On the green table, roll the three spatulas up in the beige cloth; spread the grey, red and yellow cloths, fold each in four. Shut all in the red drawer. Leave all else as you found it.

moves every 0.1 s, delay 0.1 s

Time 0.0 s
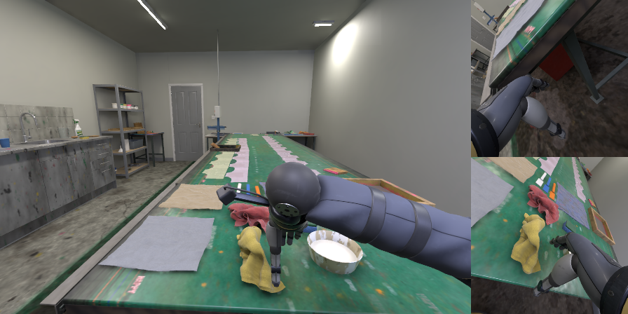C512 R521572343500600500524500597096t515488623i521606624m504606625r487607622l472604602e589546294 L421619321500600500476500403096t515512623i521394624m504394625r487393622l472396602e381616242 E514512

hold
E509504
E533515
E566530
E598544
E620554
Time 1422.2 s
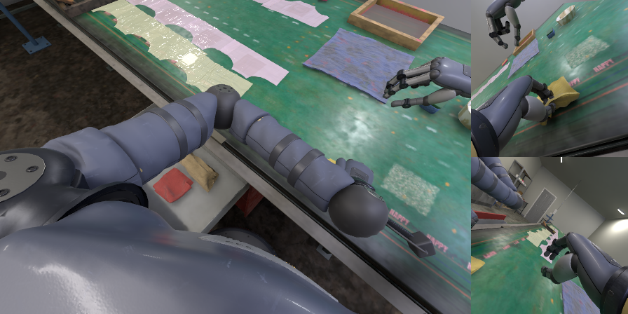C562 R594586338449582527428442538021t515529624i523565625m506565625r490540566l479539560e630569241 L566617292509599511439514422000t517457622i523442625m506444624r490457556l478458551e492582326 E522562

hold
hold
L500496500500501500500
L500492501500502500500
L501488503500503500500
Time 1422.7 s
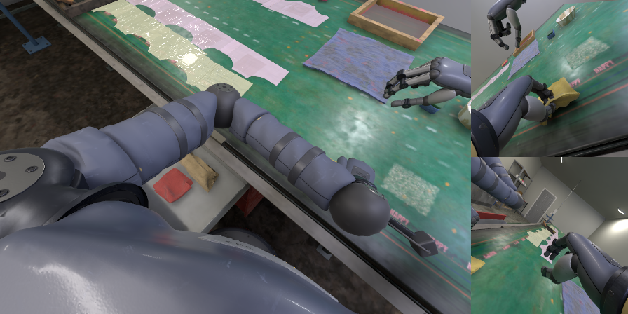C562 R594586338449582527428442538021t515529624i523565625m506565625r490540566l479539560e630569241 L566615292509599511438514423000t517457622i523442625m506444624r490457556l478458551e492581326 E522562

L502485504500504500500
L502484504499504500500
L501485503499504501500e500483507
L501485504500504501500e500474510
L502484504500504500500e499471510
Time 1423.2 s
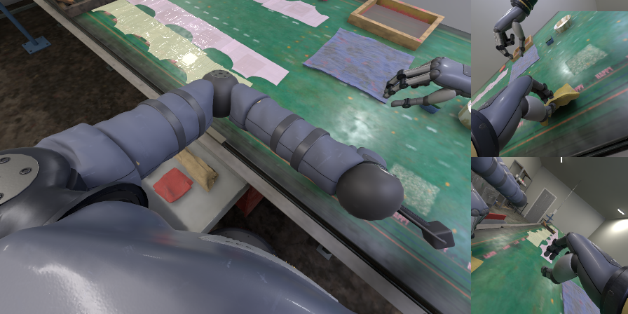C562 R594586338449582527428442538021t515529624i523565625m506565625r490540566l479539560e630569241 L567607294508599509432513428000t517457622i523442625m506444624r490457556l478458551e491576329 E522562

L502484504499504500500e498471509
L502485504499503500500e498471508
L502485505499503500500e496474507
L502485505500504501500e496480505
L501485505500504501500e495480505
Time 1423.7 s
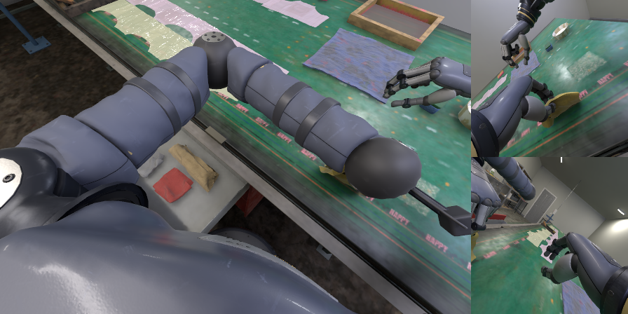C562 R594586338449582527428442538021t515529624i523565625m506565625r490540566l479539560e630569241 L568599296509599508427512432000t517457622i523442625m506444624r490457556l478458551e490560334 E522562

L501485505499504501500e493476506
L502487505499504500500e495480504
L502491503500503500500e497490502
Le499498501
hold
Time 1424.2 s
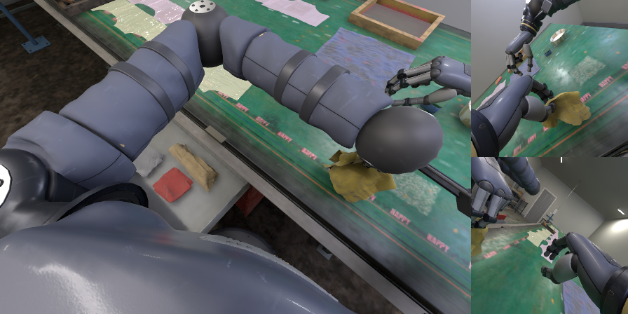C562 R594585337449582527428442538021t515529624i523565625m506565625r490540566l479539560e630569241 L569592298508599507423511437000t517457622i523442625m506444624r490457556l478458551e487550336 E522562

L499500500
hold
hold
hold
hold
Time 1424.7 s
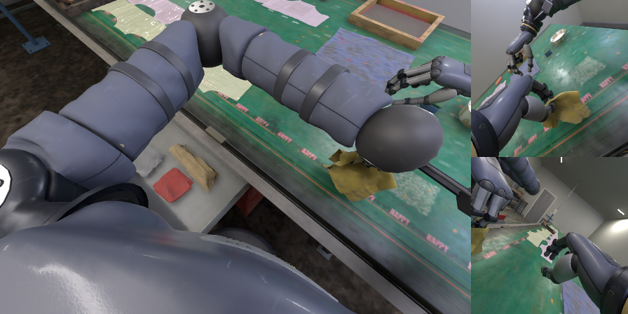C562 R594586338449582527428442538021t515529624i523565625m506565625r490540566l479539560e630569241 L569592298508599507423511437000t517457622i523442625m506444624r490457556l478458551e487550336 E522562

hold
hold
hold
hold
hold
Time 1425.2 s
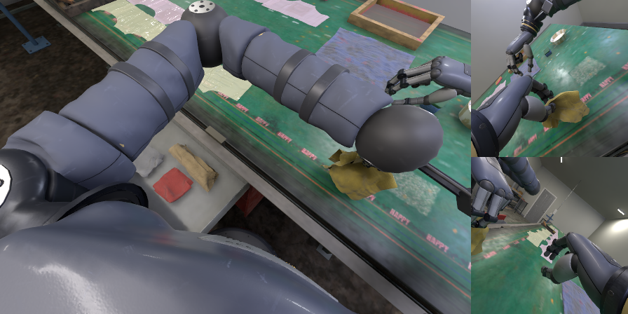C562 R594586338449582527428442538021t515529624i523565625m506565625r490540566l479539560e630569241 L569592298508599507423511437000t517457622i523442625m506444624r490457556l478458551e487550336 E522562

hold
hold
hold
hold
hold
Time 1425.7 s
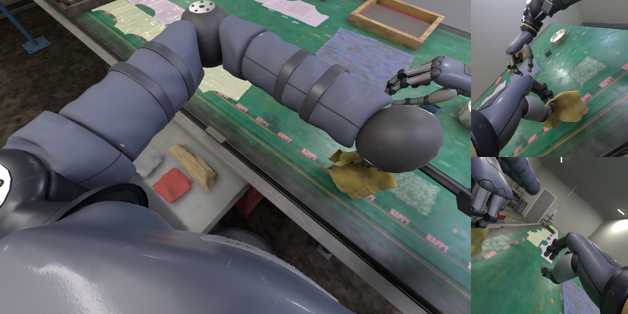C562 R594586338449582527428442538021t515529624i523565625m506565625r490540566l479539560e630569241 L569592298508599507423511437000t517457622i523442625m506444624r490457556l478458551e487550336 E522562

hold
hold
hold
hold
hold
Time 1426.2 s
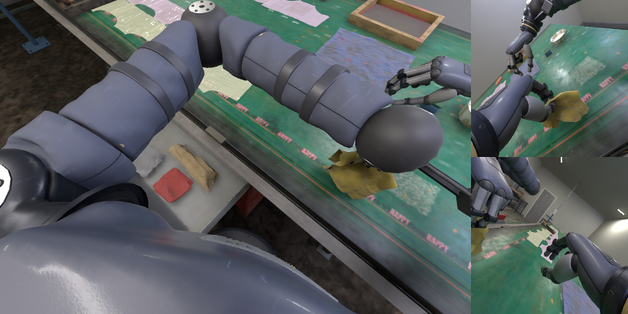C562 R594586338449582527428442538021t515529624i523565625m506565625r490540566l479539560e630569241 L569592298508599507423511437000t517457622i523442625m506444624r490457556l478458551e487550336 E522562

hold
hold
L495499504500502500500
L489498509500505500500
L483496514499507501500
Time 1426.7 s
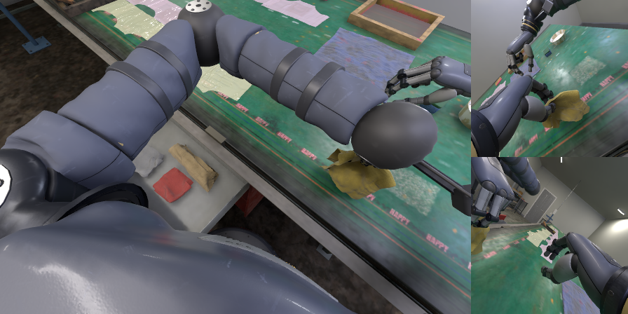C562 R594586338449582527428442538021t515529624i523565625m506565625r490540566l479539560e630569241 L567591300508599507421511440000t517457622i523442625m506444624r490457556l478458551e483550338 E522562

L479496517499508501500
L477496518499509501500
L477495518499510501500
L478496517500510501500
L478497516500510501500
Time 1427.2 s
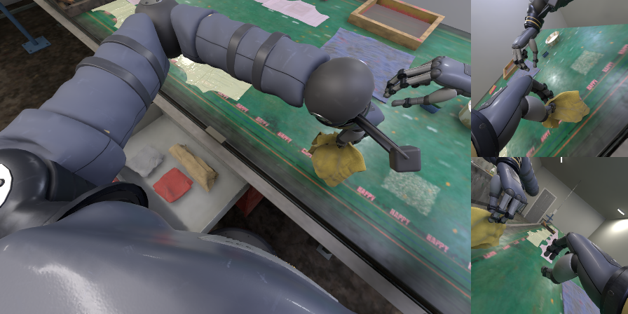C562 R594586338449582527428442538021t515529624i523565625m506565625r490540566l479539560e630569241 L555589310507600504411508455000t517457622i523442625m506444624r490457556l478458551e464551344 E522562

L477497516499510501500e461497505
L477497517499510501500
L477498517500510501500
L477499516500510501500
L477499515499511501500
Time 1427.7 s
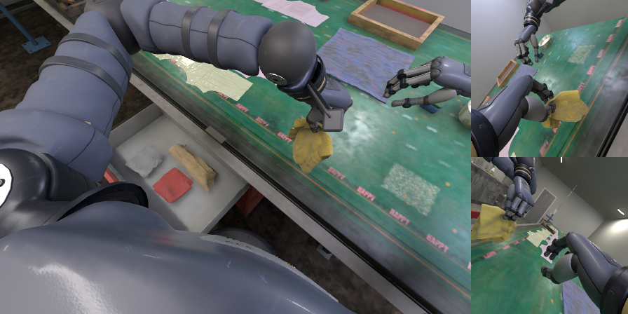C562 R594586338449582527428442538021t515529624i523565625m506565625r490540566l479539560e630569241 L543588318506600502405507471000t517457622i523442625m506444624r490457556l478458551e446550346 E522562

L476498515499511501500
L475499515500511501500
L475499514500511500500
L476498514500512500500
L475499514500512501500
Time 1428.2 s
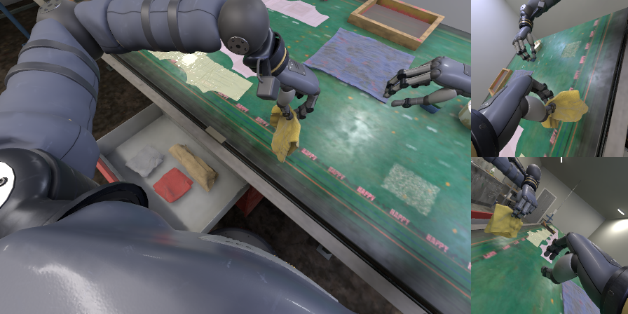C562 R594586338449582527428442538021t515529624i523565625m506565625r490540566l479539560e630569241 L530587326506600500401506492000t517457622i523442625m506444624r490457556l478458551e427552343 E522562

L475500513500511501500
L475499512500511501500
L475499511500511501500e477499490
L475499511500511501500
L475500511500511501500
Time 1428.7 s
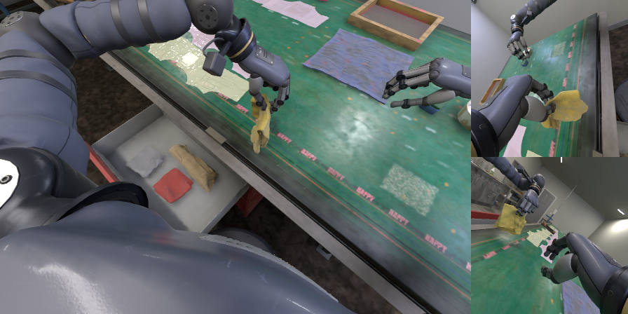C562 R594587338449582527428442538021t515529624i523565625m506565625r490540566l479539560e630570240 L516588333505600499401505513000t517457622i523442625m506444624r490457556l478458551e413555338 E522562

L475501510500510501500
L474500510500510501500
L473500509500511501500
L472500507501511501500
L472501506501511501500
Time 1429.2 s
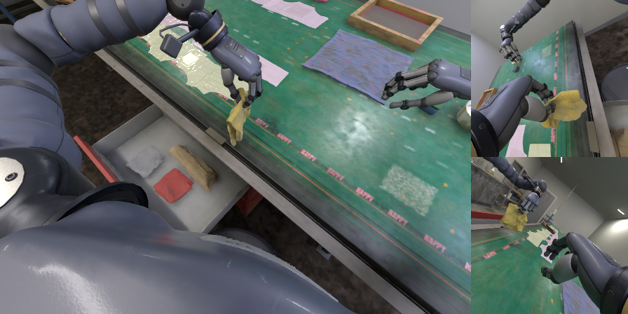C562 R594587338449582527428442538021t515529624i523565625m506565625r490540566l479539560e630570241 L501588339503600499406503533000t517457622i523442625m506444624r490457556l478458551e404556332 E522562

L472501506500511501500
L471501505500510501500
L471501504500509501500
L471501502500509501500
L471501501500509501500
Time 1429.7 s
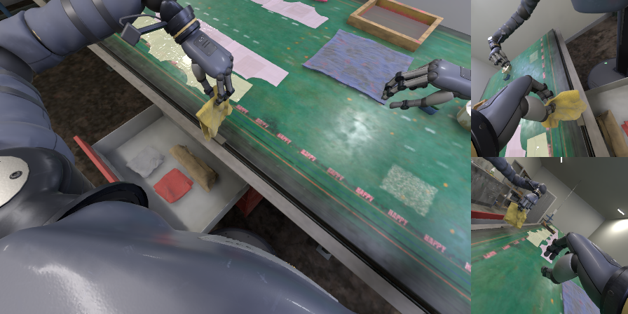C562 R594587338449582527428442538021t515529624i523565625m506565625r490540566l479539560e630570241 L485589341502600499414502551000t517457622i523442625m506444624r490457556l478458551e396556326 E522562

L472501500500508501500
L473501499501506501500
L473501498501505501500
L473502496500504502500
L472503495501504502500
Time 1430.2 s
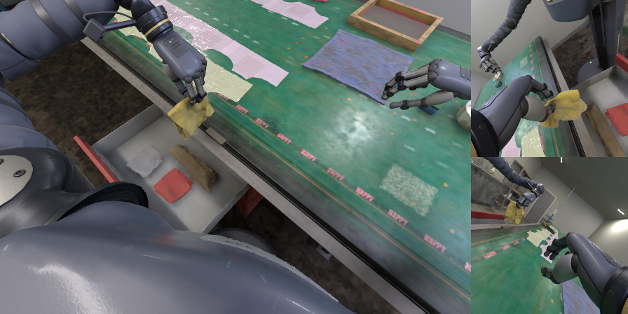C562 R594587338449582527428442538021t515529624i523565625m506565625r490540566l479539560e630570241 L468590341500600500421500562000t517457622i523442625m506444624r490457556l478458551e386555317 E522562

L470503493501503501500
L469503491501503501500
L469503490501503502500
L470504490501502502500
L473505489501502502500e487497476
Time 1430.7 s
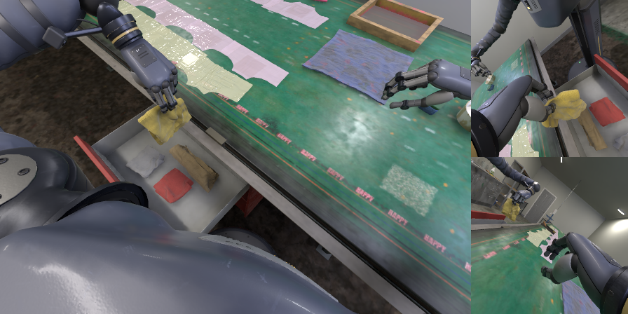C562 R594587338449582527428442538021t515529624i523565625m506565625r490540566l479539560e630570241 L453592337498600502425497566000t517457622i523442625m506444624r490457556l478458551e379552307 E522562

L476506488501502502500e488498478
L480506489501501502500e490496480
L484507489501501502500e491495482
L488510489501500502500e493496484
L492514489501500502500e493496485
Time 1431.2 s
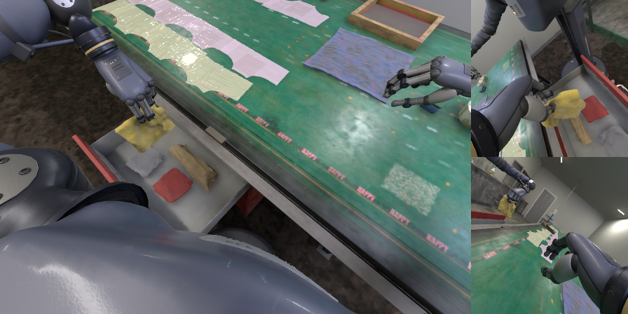C562 R594586338449582527428442538021t515529624i523565625m506565625r490540566l479539560e630569241 L440594330494600505426492567000t517457622i523442625m506444624r490457556l478458551e372547293 E522562

L494519489e495497488
L495524488501500501500e496498488
L495527488502500501500
L496529489502500501500
L498531489501500501500
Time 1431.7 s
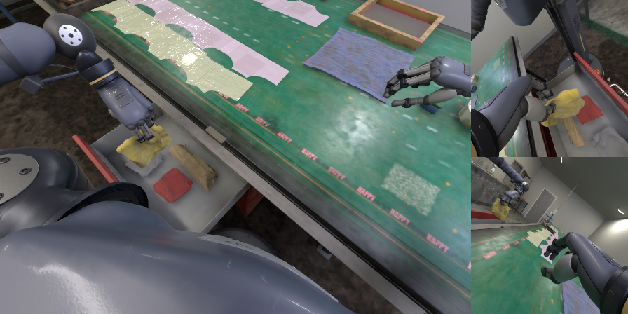C562 R594586338449582527428442538021t515529624i523565625m506565625r490540566l479539560e630569241 L438606324492599507427489567000t517457622i523442625m506444624r490457556l478458551e370546288 E522562

L499532490501500501500
L500531491501500501500
L501529492501500501500
L503527492501500501500
L504526493501500501500
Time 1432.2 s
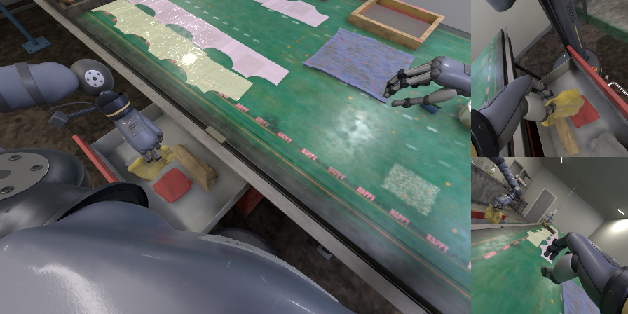C562 R594586338449582527428443538021t515529624i523565625m506565625r490540566l479539560e630569241 L437624319490599509427486567000t517457622i523442625m506444624r490457556l478458551e370546288 E522562

L504526493501500501500
L504524493
L503514495
hold
hold
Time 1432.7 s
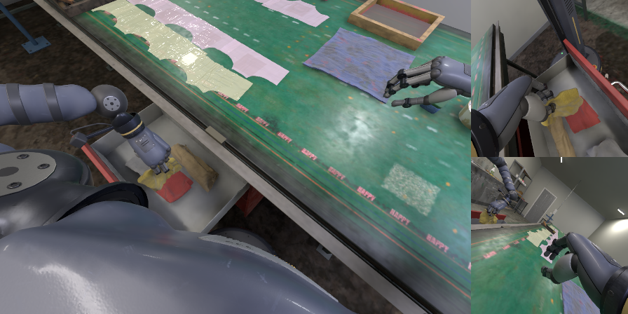C562 R594586337449582527428443538021t515529624i523565625m506565625r490540566l479539560e630569241 L439635316489599510427485567000t517457622i523442625m506444624r490457556l478458551e371548292 E522562

hold
hold
hold
L500499501
hold
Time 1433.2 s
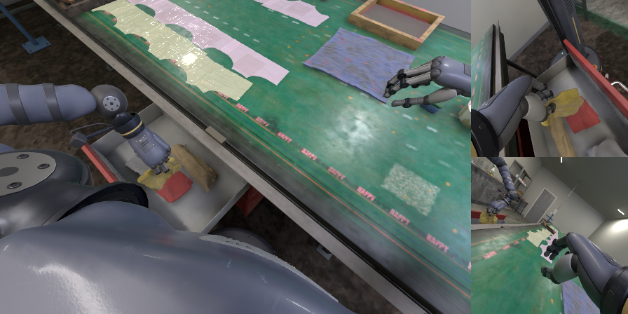C562 R594586338449582527428442538021t515529624i523565625m506565625r490540566l479539560e630569241 L439635316489599510427485567000t517457622i523442625m506444624r490457556l478458551e371548292 E522562

L501500501
hold
L500500500
L500501499
L502510496
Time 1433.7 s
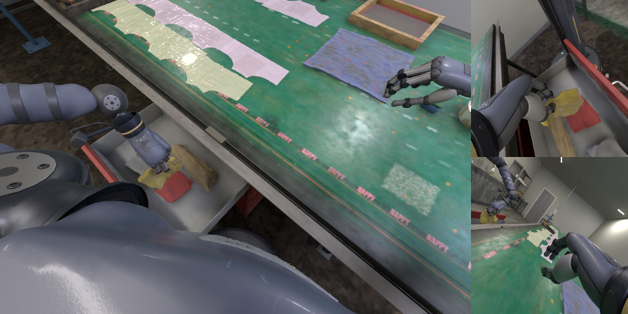C562 R594586338449582527428442538021t515529624i523565625m506565625r490540566l479539560e630569241 L439635317489599510427485567000t517457622i523442625m506444624r490457556l478458551e371548292 E522562

L505521493501500501500
L507526492
L507526492
L507526491
L508525491501500501500
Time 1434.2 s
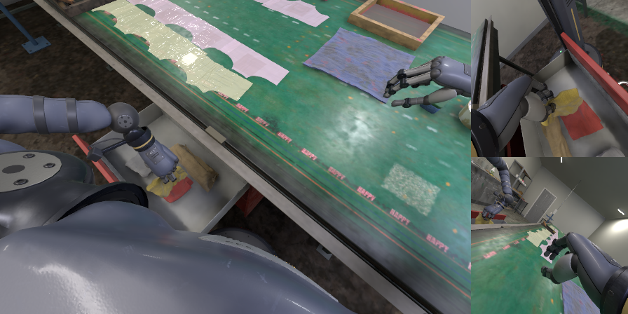C562 R594586338449582527428443538021t515529624i523565625m506565625r490540566l479539560e630569241 L443648312488599511427484567000t517457622i523442625m506444624r490457556l478458551e374553298 E522562

L508521492
L506516494
L503509497
hold
hold
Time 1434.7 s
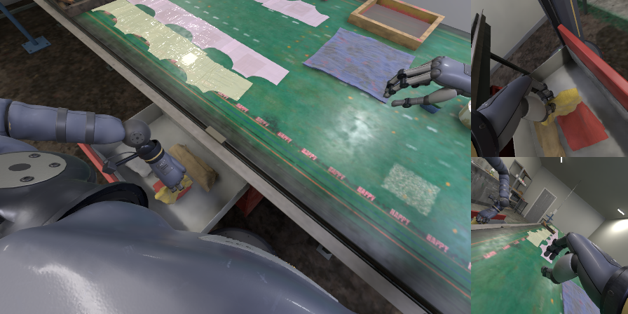C562 R594586338449582527428443538021t515529624i523565625m506565625r490540566l479539560e630569241 L445656310487598512427483567000t517457622i523442625m506444624r490457556l478458551e376558302 E522562

hold
hold
hold
hold
hold
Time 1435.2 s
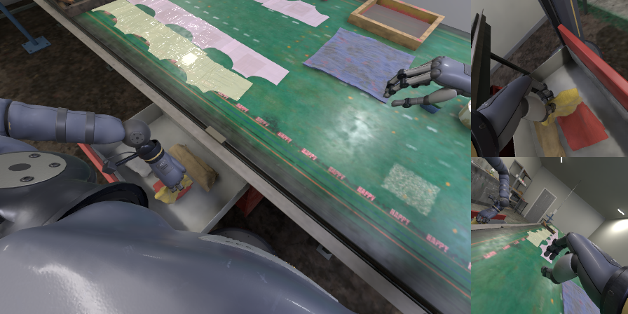C562 R594586338449582527428442538021t515529624i523565625m506565625r490540566l479539560e630569241 L445656310487598512427483567000t517457622i523442625m506444624r490457556l478458551e376558302 E522562

hold
hold
hold
hold
hold
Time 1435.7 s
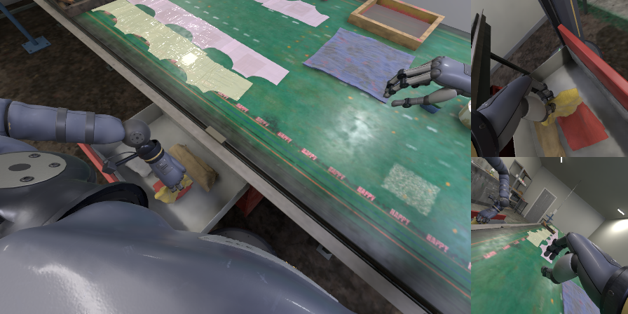C562 R594586338449582527428442538021t515529624i523565625m506565625r490540566l479539560e630569241 L445655310487598512427483567000t517457622i523442625m506444624r490457556l478458551e376558302 E522562

hold
hold
hold
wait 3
L500503498
L499506497
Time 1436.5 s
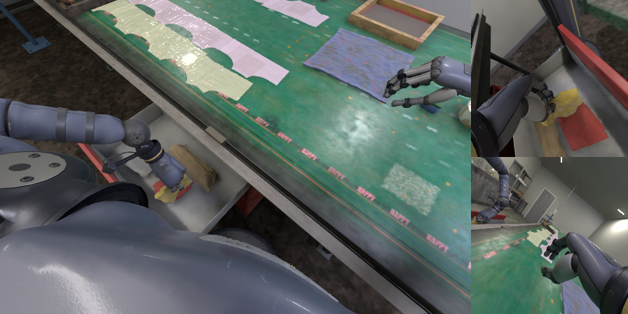C562 R594586338449582527428442538021t515529624i523565625m506565625r490540566l479539560e630569241 L445655310487598512427483567000t517457622i523442625m506444624r490457556l478458551e376558302 E522562

L499509497
L499511497
L500511497
L500511497
L500512498
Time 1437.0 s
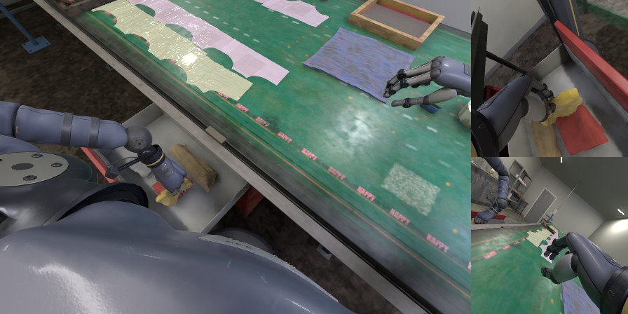C562 R594586338449582527428442538021t515529624i523565625m506565625r490540566l479539560e630569241 L445661308487598512427483567000t517457622i523442625m506444624r490457556l478458551e377560303 E522562

L500512498e505504507
L501512499
L502511500
L503510496
L505509495501500501500
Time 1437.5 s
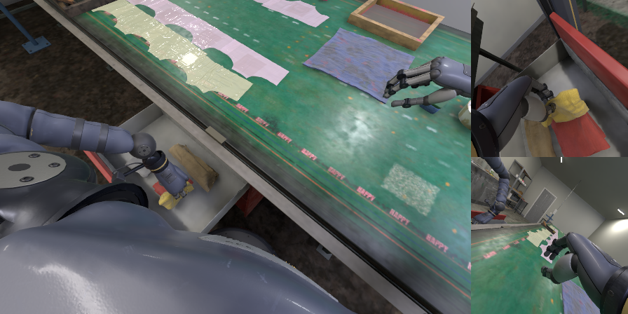C562 R594586338449582527428442538021t515529624i523565625m506565625r490540566l479539560e630569241 L446668307487598512427483567000t517457622i523442625m506444624r490457556l478458551e380564307 E522562

L507508493502500502500
L509507492502500502500
L508507493502500502500
L507507493
L508507492501500501500
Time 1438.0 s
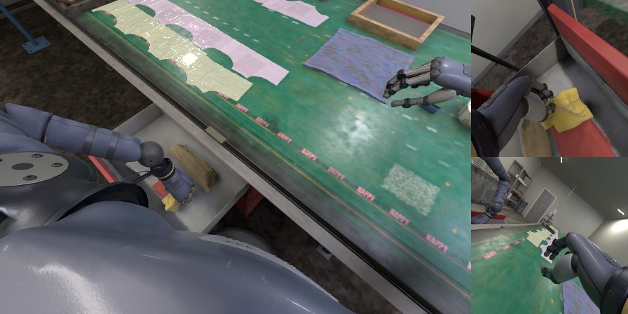C562 R594586338449582527428442538021t515529624i523565625m506565625r490540566l479539560e630569241 L449672304484598515428478566000t517457622i523442625m506444624r490457556l478458551e382568309 E522562

L508507493502500501500
L508507493
L507507493501500501500
L506506495
L504504496
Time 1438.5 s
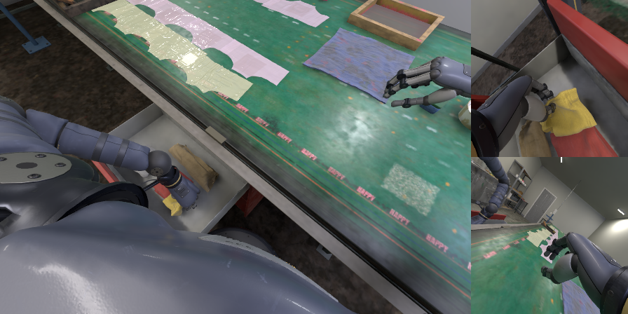C562 R594586338449582527428442538021t515529624i523565625m506565625r490540566l479539560e630569241 L453676300482597517428475565000t517457622i523442625m506444624r490457556l478458551e386573311 E522562

L502502498500500501500
hold
hold
hold
hold
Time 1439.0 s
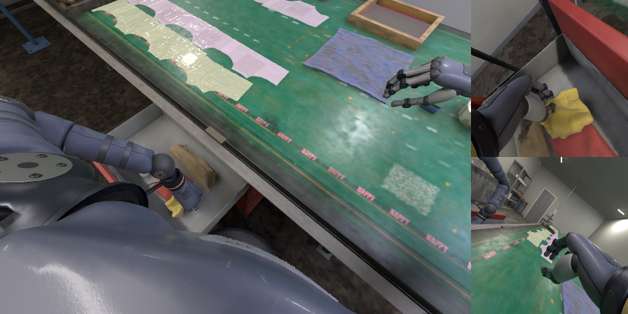C562 R594586338449582527428442538021t515529624i523565625m506565625r490540566l479539560e630569241 L454677299481597517429474565000t517457622i523442625m506444624r490457556l478458551e387575312 E522562

L500500499
L501501498
L503503497501500500500
L505505496501501501500
L506505495
L506505495
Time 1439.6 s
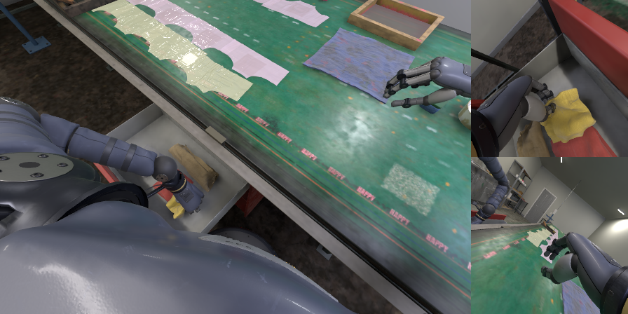C562 R594586338449582527428442538021t515529624i523565625m506565625r490540566l479539560e630569241 L456679298480596518430473566000t517457622i523442625m506444624r490457556l478458551e388577313 E522562

L505505495501500500500
L506506494
L506506494
L506505495
L506505495
